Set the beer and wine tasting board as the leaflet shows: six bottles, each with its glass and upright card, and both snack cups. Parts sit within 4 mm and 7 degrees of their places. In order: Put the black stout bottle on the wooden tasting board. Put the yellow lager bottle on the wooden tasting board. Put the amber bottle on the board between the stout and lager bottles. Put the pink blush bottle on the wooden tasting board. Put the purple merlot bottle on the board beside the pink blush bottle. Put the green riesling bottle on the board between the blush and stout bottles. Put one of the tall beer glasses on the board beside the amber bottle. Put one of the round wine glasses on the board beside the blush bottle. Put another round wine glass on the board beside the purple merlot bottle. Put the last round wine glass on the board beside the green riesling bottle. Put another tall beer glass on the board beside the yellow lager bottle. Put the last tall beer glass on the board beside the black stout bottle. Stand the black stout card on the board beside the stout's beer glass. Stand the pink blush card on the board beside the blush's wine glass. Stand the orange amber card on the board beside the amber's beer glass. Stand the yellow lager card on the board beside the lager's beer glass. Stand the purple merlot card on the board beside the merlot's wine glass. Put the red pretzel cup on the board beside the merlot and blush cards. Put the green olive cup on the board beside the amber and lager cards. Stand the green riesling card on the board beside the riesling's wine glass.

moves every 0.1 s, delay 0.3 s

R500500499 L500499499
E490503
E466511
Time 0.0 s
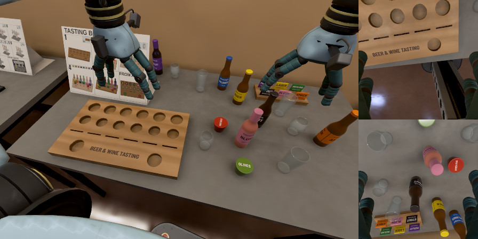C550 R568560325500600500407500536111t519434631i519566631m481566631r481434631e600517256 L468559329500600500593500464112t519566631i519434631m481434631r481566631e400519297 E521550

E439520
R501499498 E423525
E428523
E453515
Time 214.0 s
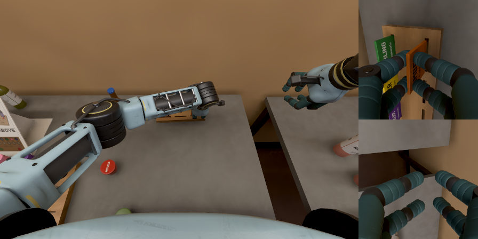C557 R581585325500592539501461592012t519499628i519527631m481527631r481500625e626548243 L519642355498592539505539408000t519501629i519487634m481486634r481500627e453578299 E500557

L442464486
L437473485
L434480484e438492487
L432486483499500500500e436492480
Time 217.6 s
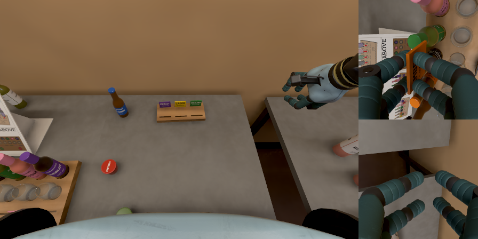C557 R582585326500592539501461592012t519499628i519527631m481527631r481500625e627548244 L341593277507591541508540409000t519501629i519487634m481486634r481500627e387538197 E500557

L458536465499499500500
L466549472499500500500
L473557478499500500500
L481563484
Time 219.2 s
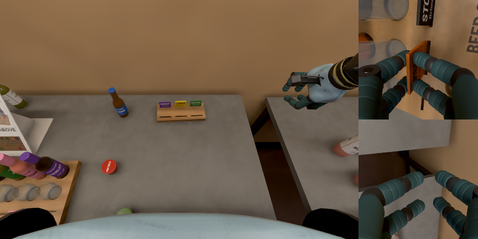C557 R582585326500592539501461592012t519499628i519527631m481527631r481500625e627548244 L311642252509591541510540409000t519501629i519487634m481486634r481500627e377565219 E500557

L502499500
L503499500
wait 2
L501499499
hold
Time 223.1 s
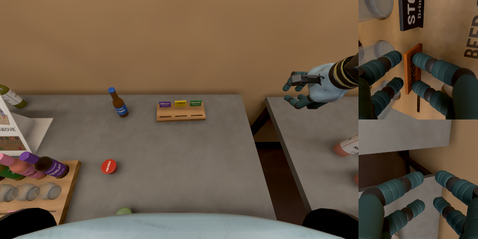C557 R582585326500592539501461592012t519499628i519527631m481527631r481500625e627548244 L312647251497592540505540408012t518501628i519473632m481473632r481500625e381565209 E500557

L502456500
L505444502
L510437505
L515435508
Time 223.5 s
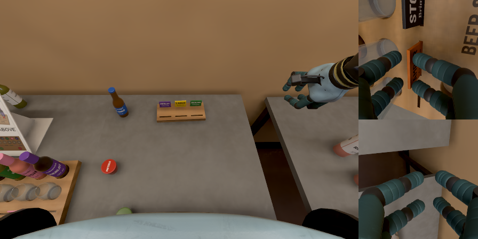C557 R582585326500592539501461592012t519499628i519527631m481527631r481500625e627548244 L312643251497592540505540408012t518501628i519473632m481473631r481500625e381563207 E500557

L523438513
L531443518
L541452524
L548462529
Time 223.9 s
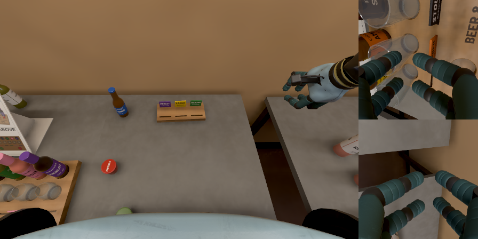C557 R582585326500592539501461592012t519499628i519527631m481527631r481500625e627548244 L314624252496592539506540408012t518501628i519473632m481473631r481500625e384553200 E500557

L554475532
L557485534
L559493535
L560497536
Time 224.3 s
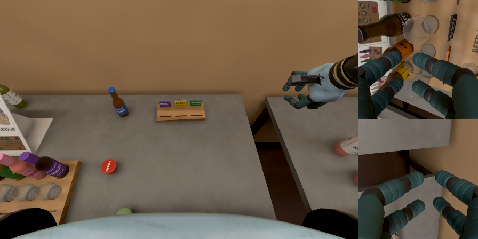C557 R582585326500592539501461592012t519499628i519527631m481527631r481500625e627548244 L326607259495592539505539408012t518501628i519473632m481473631r481500625e390544193 E500557

L560500536
L560500536
L559500536
L559500537
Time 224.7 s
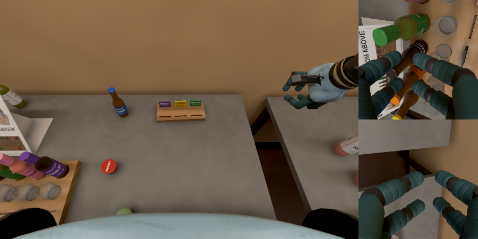C557 R582585326500592539501461592012t519499628i519527631m481527631r481500625e627548244 L343603270495592539505539408012t518501628i519473632m481473631r481500625e393539190 E500557

L556501540
L553501543500501499500
L550501547
L548501549e468509544
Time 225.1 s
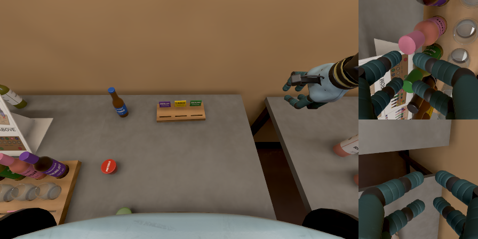C557 R582585326500592539501461592012t519499628i519527631m481527631r481500625e627548244 L365603284496592539505540408012t518501628i519473632m481473631r481500625e392534192 E500557

L548500549
L549500548
L552499544
L555499541
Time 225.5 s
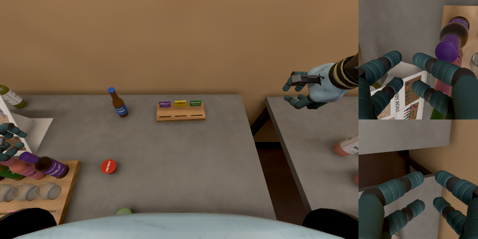C557 R582585326500592539501461592012t519499628i519527631m481527631r481500625e627548244 L382604299496592538505539408012t518501628i519473632m481473631r481500625e383533204 E500557

L557499536
L560500532
L562500527
L564500523
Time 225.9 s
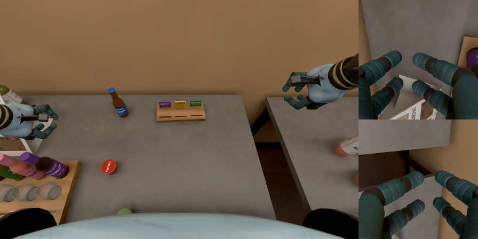C557 R582585326500592539501461592012t519499628i519527631m481527631r481500625e627548244 L399604315497592539505539408012t518501628i519473632m481473631r481500625e374540223 E500557

L565500519
L566499518
L565499519e525524569
L564500521e532522567
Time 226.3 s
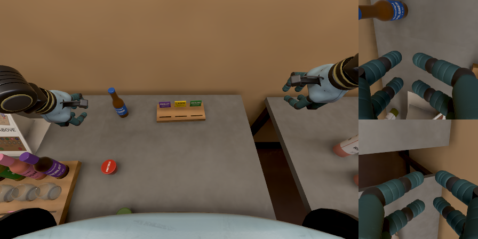C557 R582585326500592539501461592012t519499628i519527631m481527631r481500625e627548243 L417604324496592539505539408012t518501628i519473632m481473631r481500625e372549245 E500557

L562500526e538518564
L561500530
L560500532
L559499534
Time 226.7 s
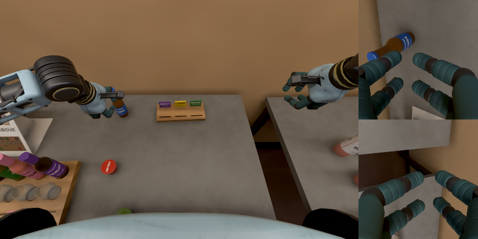C557 R582585325500592539501461592012t519499628i519527631m481527631r481500625e627548243 L439604331497592539505539408012t518501628i519473632m481473631r481500625e380558269 E500557

L558500534
L558501534
L557506534
L555512533501501498500e556503525
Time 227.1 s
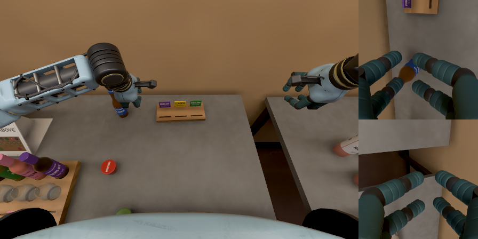C557 R582585325500592539501461592012t519499628i519527631m481527631r481500625e627548243 L462604343496592539505539408012t518501628i519473632m481473631r481500625e396563288 E500557

L552522531e554504519
L547532529
L539544524
L530553519
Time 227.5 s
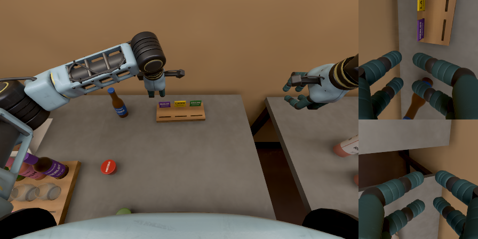C557 R582585325500592539501461592012t519499628i519527631m481527631r481500625e627548243 L479605353496592538505539408012t518501628i519473632m481473631r481500625e415564300 E500557

L521560513
L513562509
L506556505
L501546502e513515494
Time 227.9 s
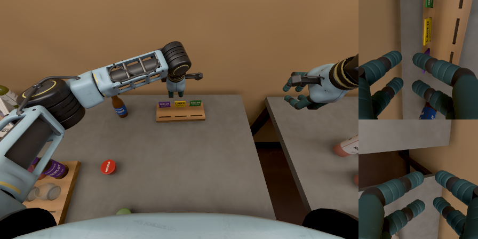C557 R582585325500592539501461592012t519499628i519527631m481527631r481500625e626548243 L497619364497592538505538408012t518501628i519473632m481473631r481500625e432568303 E500557

L498529500e507509497
hold
hold
L498501499
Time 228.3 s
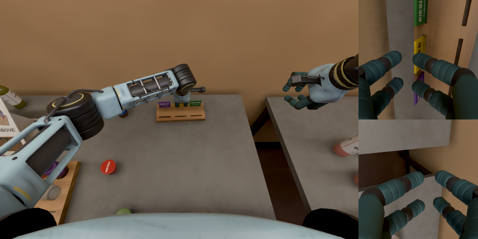C557 R582585325500592539501461592012t519499628i519527631m481527631r481500625e626548243 L501638366497592539505539408012t518501628i519473632m481473631r481500625e440575301 E500557

L498500499500500500500
L499500499
hold
hold
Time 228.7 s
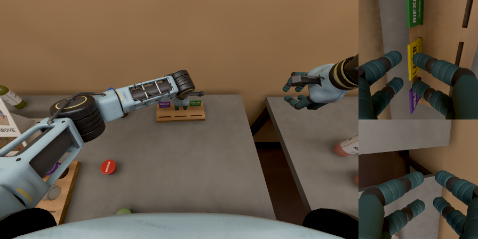C557 R582585325500592539501461592012t519499628i519527631m481527631r481500625e627548243 L501642366498592539505539408012t518501628i519473632m481473631r481500625e440576301 E500557

L498508503
L498517507
L498520508
L498517506
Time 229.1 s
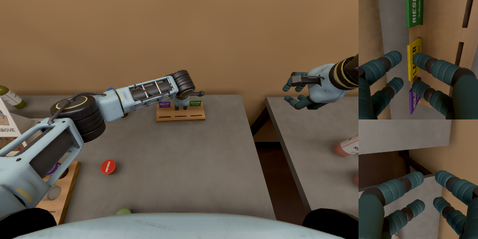C557 R582585325500592539501461592012t519499628i519527631m481527631r481500625e626548243 L501642366497592539505539408012t518501628i519473632m481473631r481500625e441576301 E500557

hold
L499504500
L499501499500500499500
L499500499
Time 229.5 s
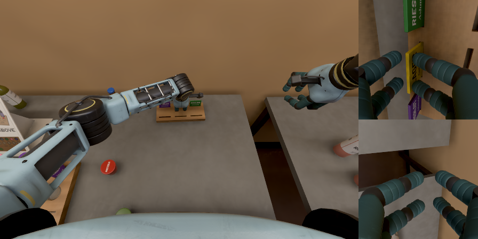C557 R582585325500592539501461592012t519499628i519527631m481527631r481500625e626548243 L500648369497592539505539408012t518501628i519473632m481473631r481500625e444578300 E500557

hold
hold
hold
hold
